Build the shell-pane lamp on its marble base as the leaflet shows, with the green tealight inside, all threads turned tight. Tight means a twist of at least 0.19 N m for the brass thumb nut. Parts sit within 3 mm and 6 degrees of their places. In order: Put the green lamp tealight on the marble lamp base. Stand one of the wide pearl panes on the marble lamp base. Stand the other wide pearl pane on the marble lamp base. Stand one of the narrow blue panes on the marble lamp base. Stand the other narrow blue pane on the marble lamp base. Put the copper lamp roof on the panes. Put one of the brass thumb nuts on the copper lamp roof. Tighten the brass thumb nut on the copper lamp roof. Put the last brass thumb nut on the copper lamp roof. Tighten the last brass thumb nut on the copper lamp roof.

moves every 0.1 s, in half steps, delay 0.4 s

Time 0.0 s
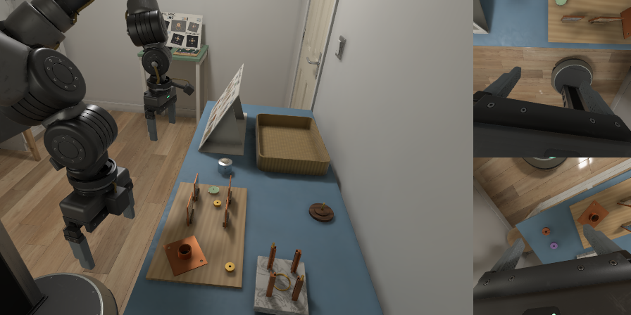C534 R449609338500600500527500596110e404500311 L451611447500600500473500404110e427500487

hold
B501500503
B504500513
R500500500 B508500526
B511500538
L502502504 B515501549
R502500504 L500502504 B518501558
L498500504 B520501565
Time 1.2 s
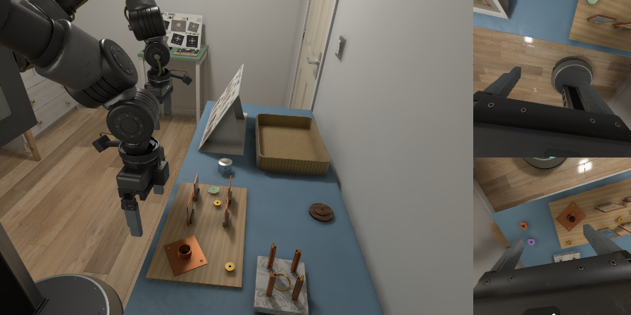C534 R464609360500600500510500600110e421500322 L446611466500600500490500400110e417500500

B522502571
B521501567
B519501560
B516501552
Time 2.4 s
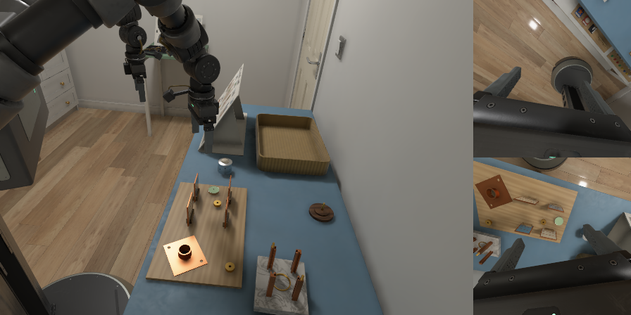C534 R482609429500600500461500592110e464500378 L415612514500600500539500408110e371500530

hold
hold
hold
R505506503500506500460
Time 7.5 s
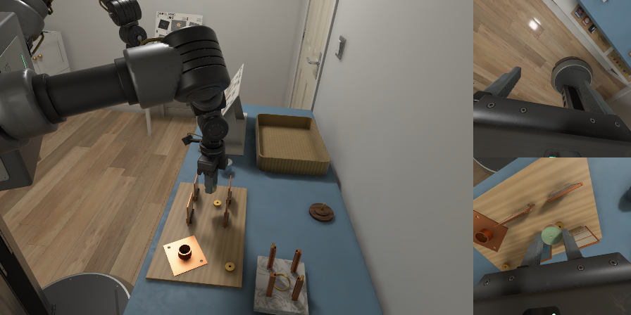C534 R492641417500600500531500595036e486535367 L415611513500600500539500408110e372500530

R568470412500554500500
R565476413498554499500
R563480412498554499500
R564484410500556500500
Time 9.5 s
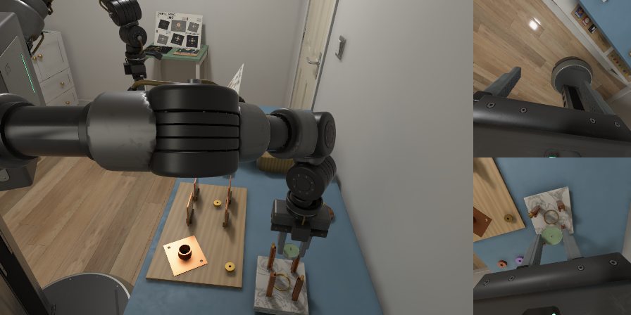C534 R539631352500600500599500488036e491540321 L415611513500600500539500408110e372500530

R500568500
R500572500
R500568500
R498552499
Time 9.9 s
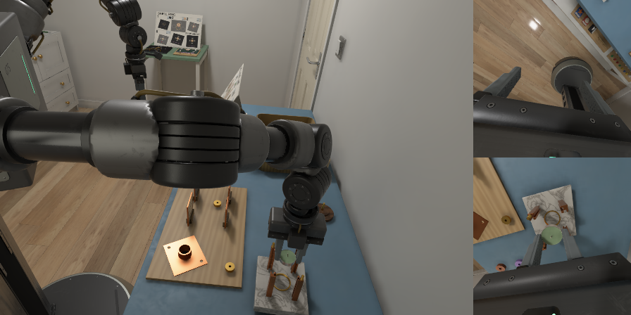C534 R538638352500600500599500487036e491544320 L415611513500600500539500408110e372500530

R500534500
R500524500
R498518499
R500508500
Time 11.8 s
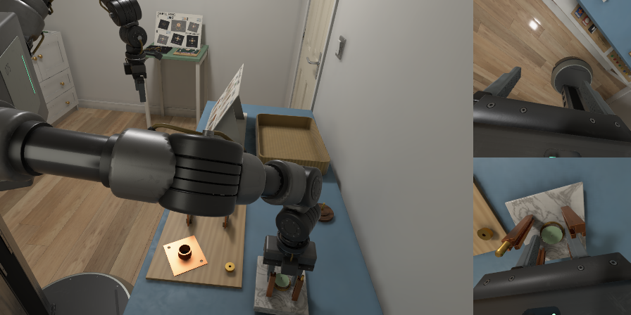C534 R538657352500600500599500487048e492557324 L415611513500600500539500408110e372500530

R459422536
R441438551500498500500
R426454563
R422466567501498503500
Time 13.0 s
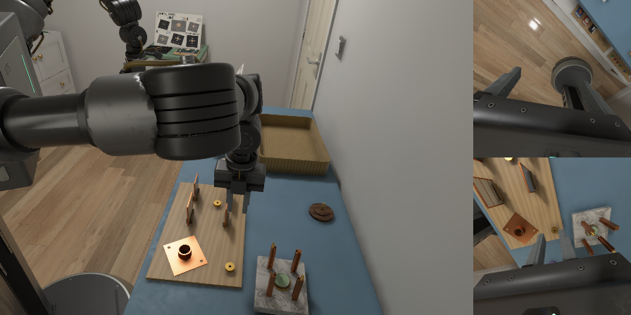C534 R507625379501600500599499490024e490534324 L415611513500600500539500408110e372500530

R422534567
R431548559
R447556545502498501500
R472554523
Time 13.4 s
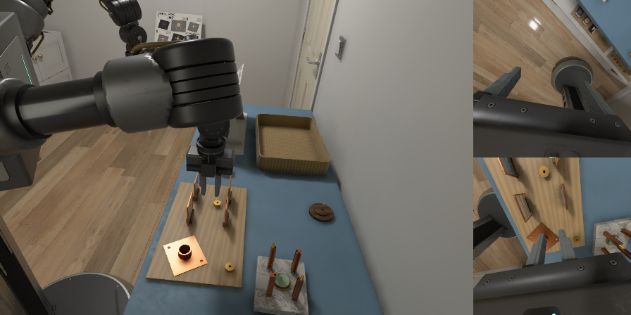C534 R491626393500600500600500491024e490532337 L415611513500600500539500408110e372500530

R491540506
R497518501
hold
hold
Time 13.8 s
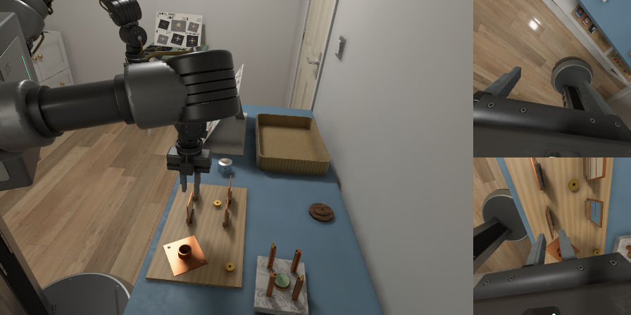C534 R476637406500600500600500493024e490539353 L415611513500600500539500408110e371500530

hold
hold
R503516499
R504534498
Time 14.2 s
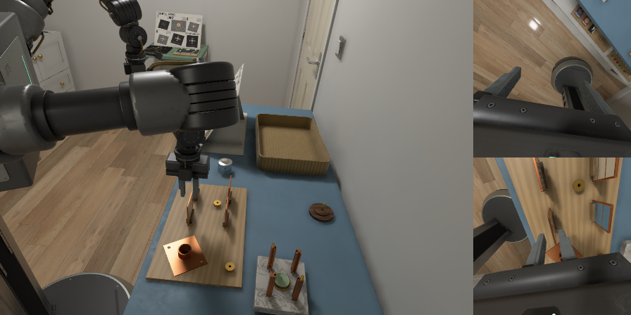C534 R475641406500600500600500493024e490543355 L415611513500600500539500408110e371500530

R501546498
R500548500
R500542500
R500528500
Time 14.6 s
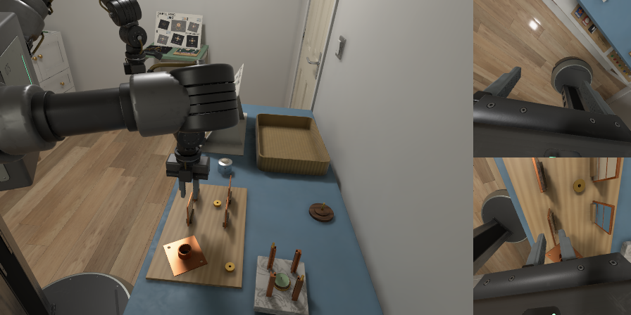C534 R476643406500600500600500494024e490544355 L415611513500600500539500408110e371500530

R498514499
hold
hold
R501498498500500500476
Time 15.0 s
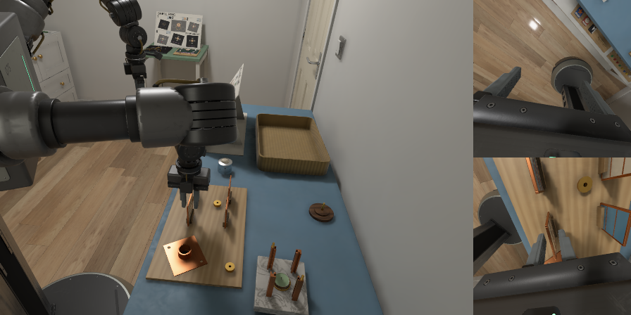C534 R476652406500600500600500493024e491551356 L415611513500600500539500408110e371500530

hold
hold
R500500500
hold
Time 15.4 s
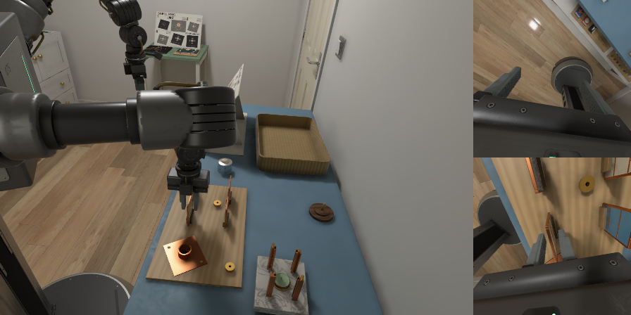C534 R475653406500600500600500493024e491553356 L415611513500600500539500408110e371500530

hold
R500482500
R500462500
R500442500e499450495
R505432496
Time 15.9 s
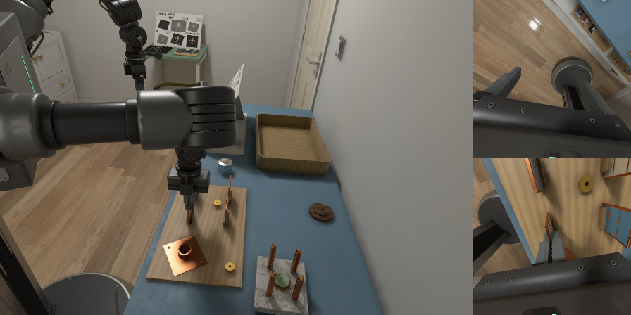C534 R476653406500600500600500493003e491553356 L415611513500600500539500408110e371500530

R526432481
R548440464499502502500
R566448449
R576454441500502500500
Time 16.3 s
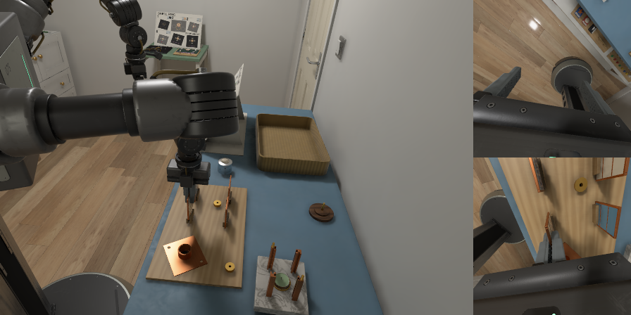C534 R476644406500600500600500493003e491547355 L415611513500600500539500408110e372500530

R582458435
R582462435500502500500
R581466437500504500500
R584468436e491478453
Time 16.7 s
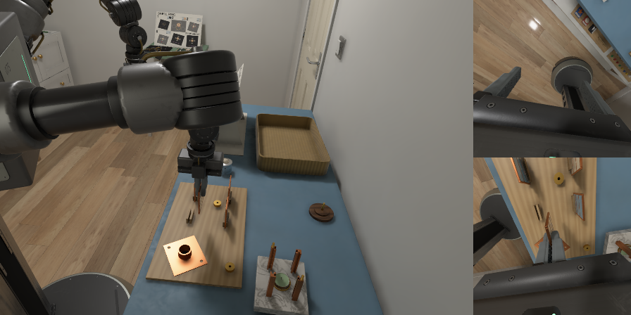C534 R487632398500600500600500493003e491537345 L415611513500600500539500408110e372500530

R584474436498502499500e491478464
R585474435
R584476436
R585480435500502500500
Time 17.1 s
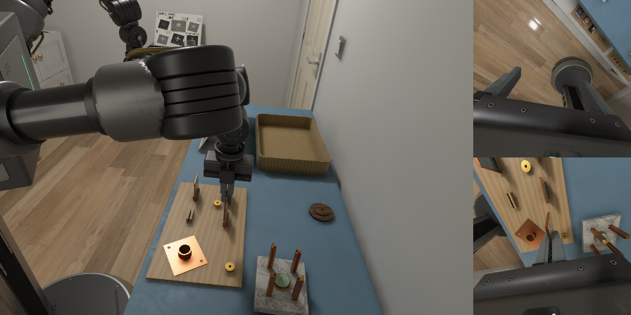C534 R504624384499600501600501490003e490532330 L415611513500600500539500408110e372500530

R585484435500504500500
R585488435
R585496435499502497500
R579504440499502497500
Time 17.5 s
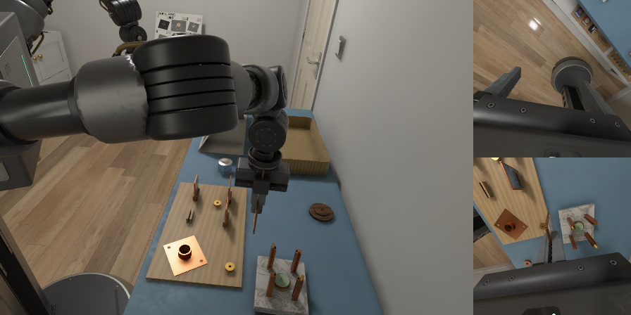C534 R522619370499600500599501490003e489529323 L415611513500600500539500408110e372500530

R557516457
R533526476
R512526491
R504522498
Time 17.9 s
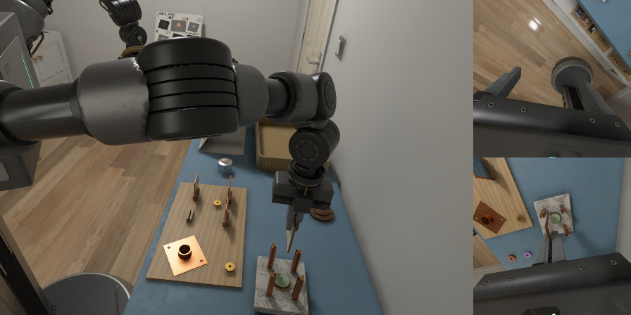C534 R540617356499600501599501488003e489530324 L415611513500600500539500408110e372500530

hold
hold
hold
R497510501
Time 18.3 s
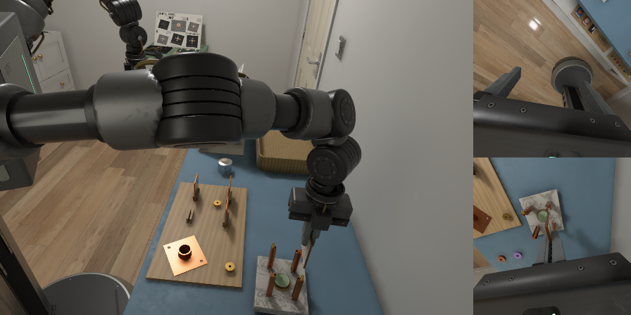C534 R546622351500600500599500487003e491535327 L415611513500600500539500408110e372500530

R497522501
R497526501
R500524500
R500520500
R500516500e503518499
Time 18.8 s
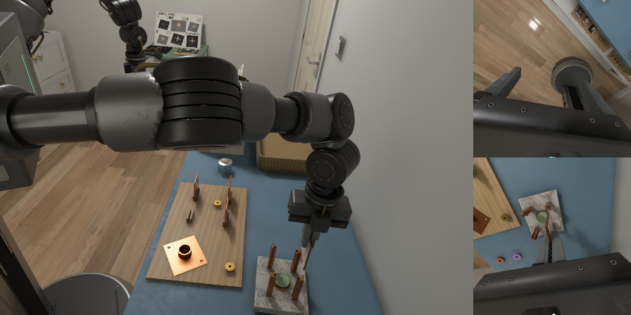C534 R546623351500600500599500487003e491536327 L415611513500600500539500408110e372500530

R500512500e503520499
R498512499e502518497
hold
R500502500
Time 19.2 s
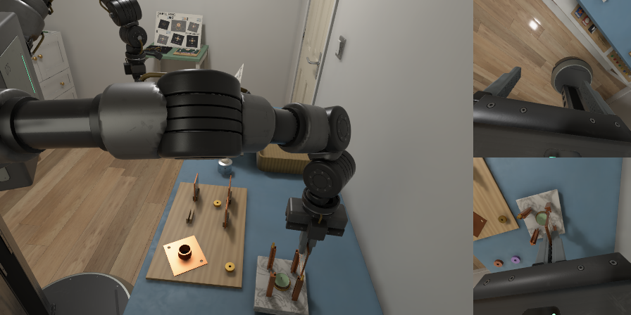C534 R546629351500600500599500487003e491539327 L415611513500600500539500408110e372500530

hold
hold
R500518500
R500538500
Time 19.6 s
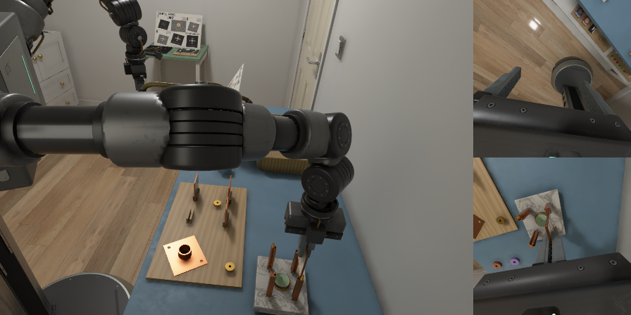C534 R546631351500600500599500487003e492542327 L415611513500600500539500408110e372500530

R498554499
R500560500
R500556500
R500548500
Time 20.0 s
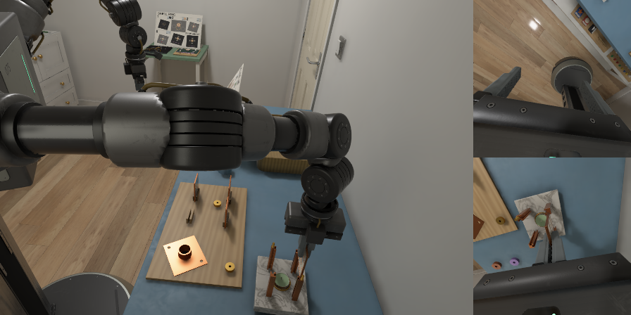C534 R546632351500600500599500487003e492543327 L415611513500600500539500408110e372500530

R498534499
R500520500
hold
hold
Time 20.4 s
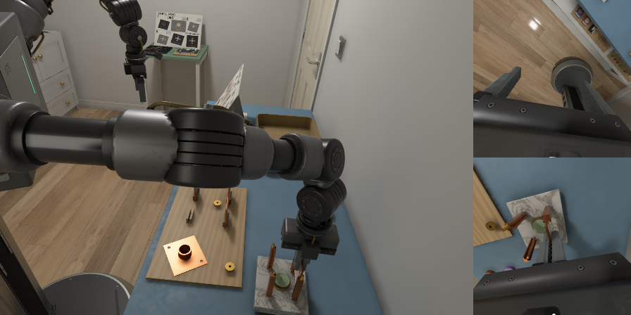C534 R546644351500600500599500487003e493551329 L415611513500600500539500408110e372500530

R499500502500500500513
hold
hold
R498500499
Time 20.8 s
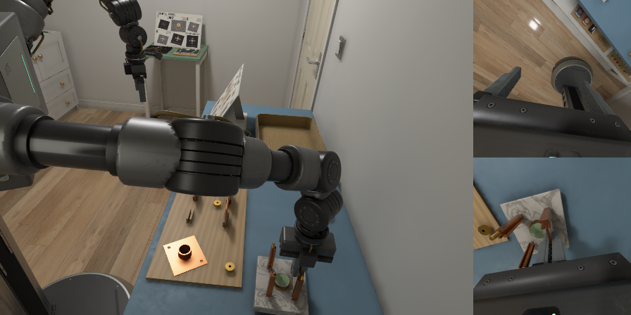C534 R546649351500600500599500487003e493555330 L415611513500600500539500408110e372500530

R498498499
R500482500
R500464500
R500446500
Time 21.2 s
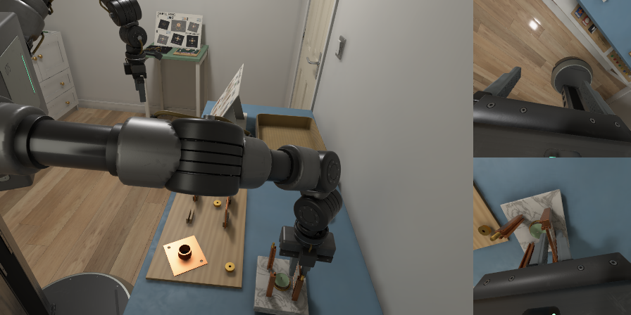C534 R546649352500600500599500487016e493555330 L415611513500600500539500408110e372500530

R497436505
R484438526
R470452552
R460466574
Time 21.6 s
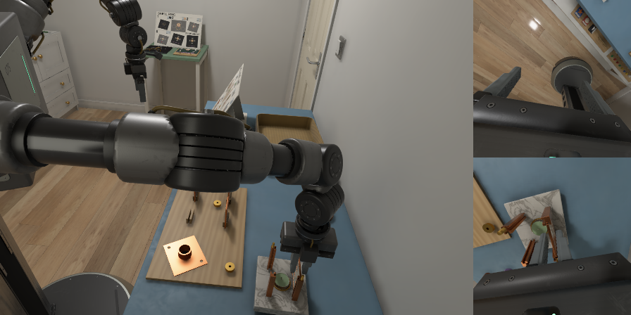C534 R546644351500600500599500487016e493552329 L415611513500600500539500408110e372500530

R453474588500498500508
R449484595500496500500
R449490595
R450494594499498502500
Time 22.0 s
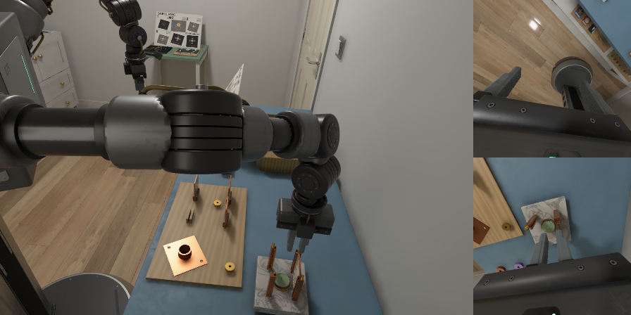C534 R542633359500600500599500487016e492544328 L415611513500600500539500408110e372500530

R450498594
R450500594500498500500
R448502593502496501500
R448504593
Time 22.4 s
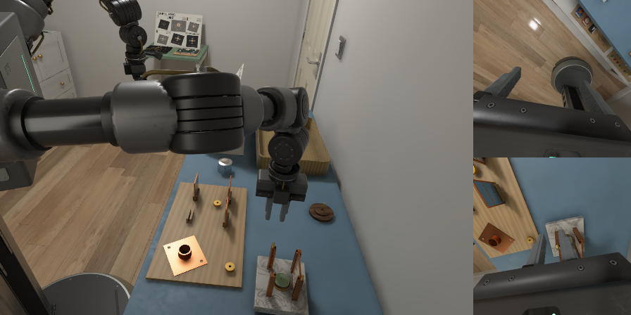C534 R531629379501600500599500489024e492540335 L415611513500600500539500408110e372500530

R449508595500498500500
R450512594500498500500
R450518594500498500500
R453526588500498500500
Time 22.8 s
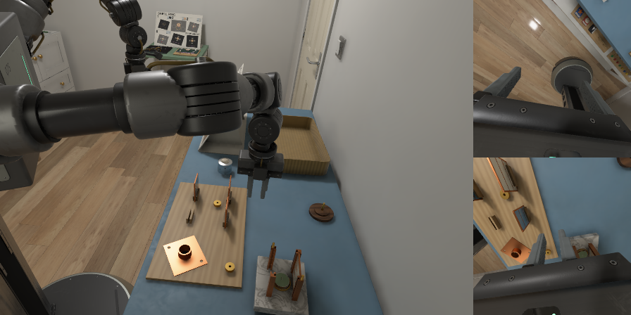C534 R521630399500600500600500491024e491541347 L415611513500600500539500408110e372500530

R456532579
R470538552
R485536528503498499500
R496524507
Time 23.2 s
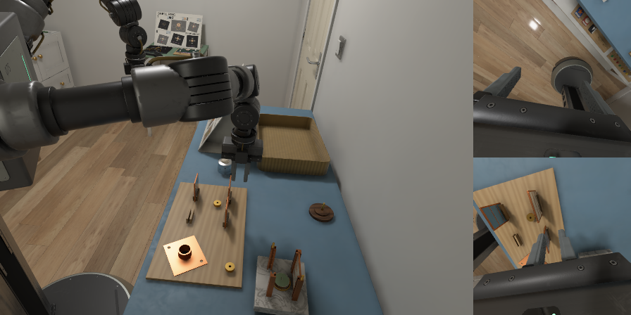C534 R510633419500600500600500492024e488544364 L415611513500600500539500408110e372500530

R500508500
R501500498500500500500
hold
hold
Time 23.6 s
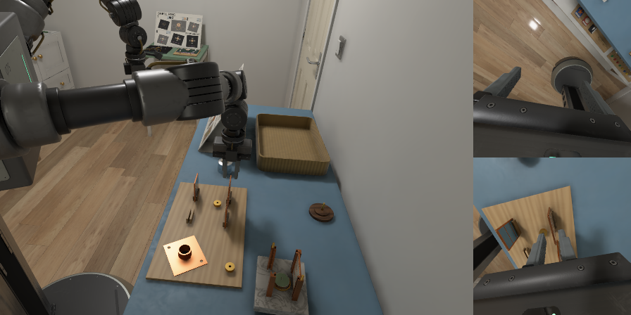C534 R505640429500600500600500494024e484549375 L415611513500600500539500408110e372500530

R500516500
R500534500500502500500
R500548500
R500548500
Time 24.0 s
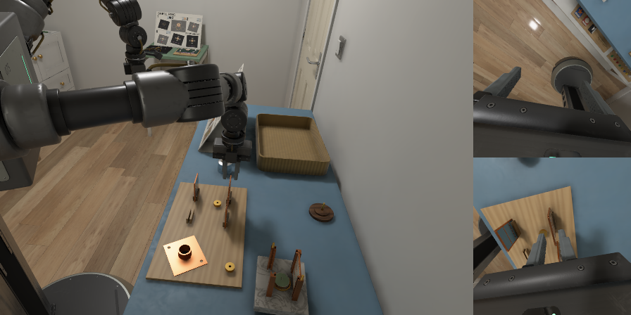C534 R505641429500600500600500494024e484550375 L415611513500600500539500408110e372500530

R500540500
R499526502
R500512500
R500504500
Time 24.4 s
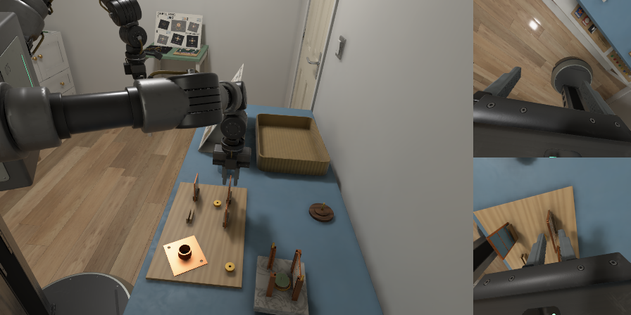C534 R505648429500600500600500493024e484554376 L415611513500600500539500408110e372500530

hold
R498500499500500500476
hold
hold
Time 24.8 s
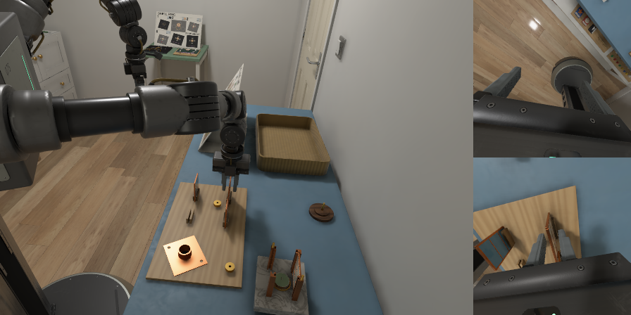C534 R505653429500600500600500493024e483559378 L415611513500600500539500408110e372500530

hold
hold
hold
hold
hold
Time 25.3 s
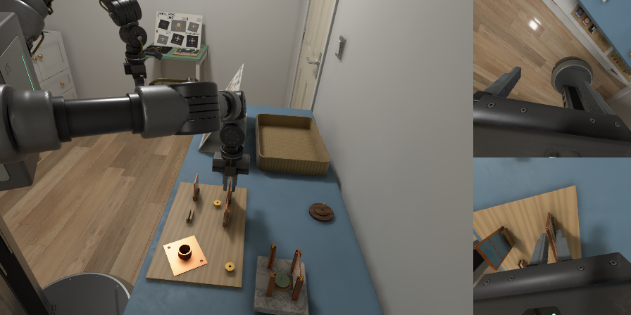C534 R505653429500600500600500493009e483559377 L415611513500600500539500408110e372500530

R500480500
R500458500
R501428498
R501406491
R509398470e509414466
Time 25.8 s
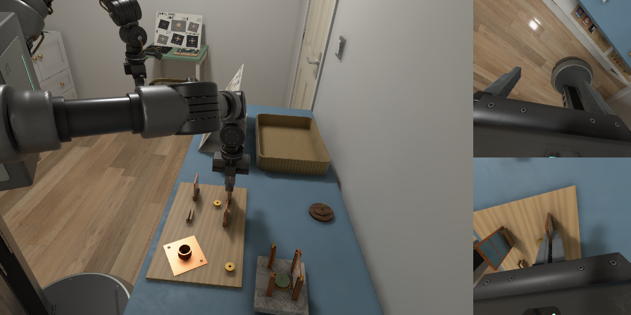C534 R505653429500600500600500493003e483559377 L415611513500600500539500408110e372500530

R518406448e512412446
R527422425500502500500
R531434411
R533448403499502502500e510446415
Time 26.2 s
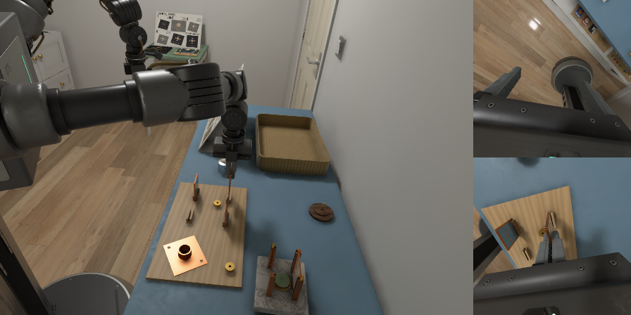C534 R505637428500600500600500493003e485549374 L415611513500600500539500408110e372500530

R536458400499504502500e504450416
R535468397e504466416
R536476395e504480413
R538482392500502500500e501486414
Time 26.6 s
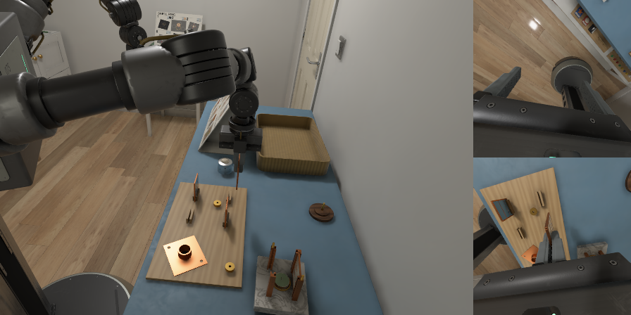C534 R511621412501600501600499492003e488534360 L415611513500600500539500408110e371500530

R538488392
R538494392500504500500
R537502394
R537512394498502499500
